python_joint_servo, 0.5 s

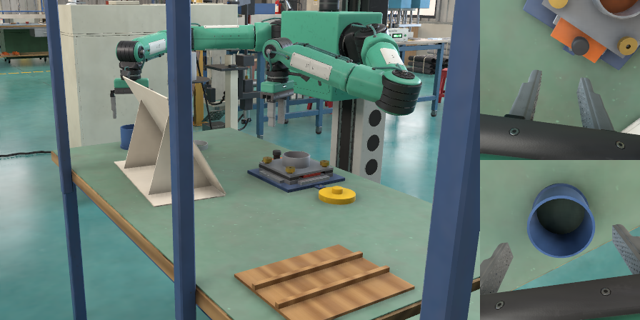R joints 89 28 -93 69 -90 87 -27, 729 -189 893, 0 0 -100, 93 -37 0, 110. L joints 66 56 -63 129 85 -103 1, 439 239 919, -1 -1 -100, 93 37 -1, 40. Torso joints 570. Base. Camera 1369 1545 1262, -50 -82 -28, -85 52 1
right.servo_j([1.557, 0.485, -1.617, 1.206, -1.567, 1.512, -0.469])
right.gripper.move(0.110)
left.servo_j([1.158, 0.973, -1.093, 2.258, 1.480, -1.805, 0.025])
left.gripper.move(0.040)
torso.move(0.570)
base.move(0.000, 0.000, 0.000)

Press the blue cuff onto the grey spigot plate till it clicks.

right.servo_j([1.504, 0.478, -1.633, 1.189, -1.598, 1.455, -0.475])
